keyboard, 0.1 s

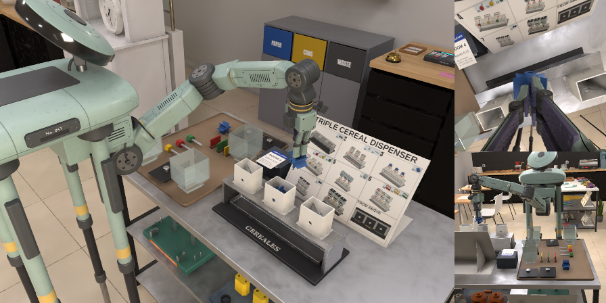R 215 603 944, 8 99 8, 39 5 -92, 2. Base. Camera 892, 0 54 84, 100 0 0

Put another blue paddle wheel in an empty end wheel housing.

> d7 f3 s23 k1 q3 j1 x2
